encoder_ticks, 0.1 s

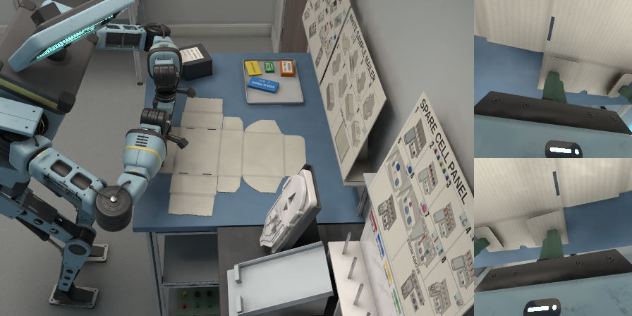R joints 104 33 -77 118 80 -93 83, 424 -85 24, -1 13 -99, 0 -99 -13, 0. L joints 100 33 -73 118 77 -96 82, 428 89 18, 1 -13 -99, 0 -99 13, 0. Torso joints 350. Base. Camera 679 -1309 1318, 0 70 -72, 100 4 3
3232,2424,1176,3393,2964,992,2991,0,3184,2420,1219,3394,2925,960,2978,0,350,0,0,2048

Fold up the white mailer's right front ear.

3233,2429,1181,3393,2968,989,2986,0,3191,2418,1222,3394,2934,951,2982,0,350,0,0,2048
